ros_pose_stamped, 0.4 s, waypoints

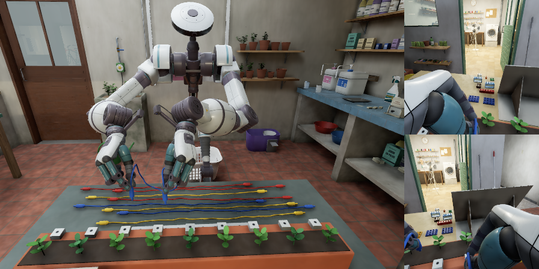R 924 -212 219, 34 46 -82, 89 -44 12, 0, tips 20 47 153, 25 69 155, 8 54 88. L 973 -87 243, 31 -42 -85, -89 -45 -10, 0, tips 21 -47 153, 25 -69 155, 9 -54 89. Base. Camera 1457 -15 602, -92 5 -39, 5 100 0
right_pose: {position: {x: 0.9243, y: -0.2121, z: 0.2190}, orientation: {x: -0.802, y: -0.516, z: -0.280, w: 0.107}}
right_gripper: {position: 0.0000}
right_thumb: {thumb_x: 0.0204, thumb_y: 0.0470, thumb_z: 0.1529}
right_index: {index_x: 0.0247, index_y: 0.0685, index_z: 0.1550}
right_middle: {middle_x: 0.0085, middle_y: 0.0545, middle_z: 0.0883}
left_pose: {position: {x: 0.9733, y: -0.0871, z: 0.2432}, orientation: {x: 0.812, y: -0.515, z: 0.256, w: 0.099}}
left_gripper: {position: 0.0000}
left_thumb: {thumb_x: 0.0205, thumb_y: -0.0470, thumb_z: 0.1533}
left_index: {index_x: 0.0252, index_y: -0.0686, index_z: 0.1546}
left_middle: {middle_x: 0.0086, middle_y: -0.0542, middle_z: 0.0886}
base: {forward: 0.0000, left: 0.0000, turn_left: 0.000}

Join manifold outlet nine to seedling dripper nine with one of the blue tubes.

right_pose: {position: {x: 0.9344, y: -0.1999, z: 0.1332}, orientation: {x: -0.823, y: -0.501, z: -0.216, w: 0.157}}
right_thumb: {thumb_x: 0.0213, thumb_y: 0.0520, thumb_z: 0.1512}
right_index: {index_x: 0.0254, index_y: 0.0637, index_z: 0.1535}
right_middle: {middle_x: 0.0084, middle_y: 0.0545, middle_z: 0.0886}
left_pose: {position: {x: 0.9987, y: -0.1099, z: 0.1947}, orientation: {x: 0.831, y: -0.500, z: 0.192, w: 0.149}}
left_thumb: {thumb_x: 0.0223, thumb_y: -0.0533, thumb_z: 0.1515}
left_index: {index_x: 0.0261, index_y: -0.0623, index_z: 0.1526}
left_middle: {middle_x: 0.0086, middle_y: -0.0542, middle_z: 0.0888}
base: {forward: 0.0001, left: 0.0001, turn_left: 0.000}
